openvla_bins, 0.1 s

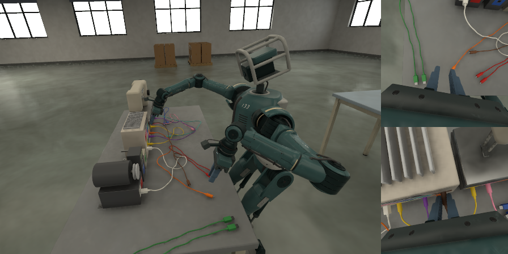R -261 -33 1314, -42 83 37, -10 -45 89, 12. L 82 190 762, -35 83 43, 6 -44 90, 23. Base. Camera 672, -3 -89 -45

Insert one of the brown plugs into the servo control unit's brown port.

128 128 128 128 128 128 1 128 128 128 128 128 128 54 128 128 128
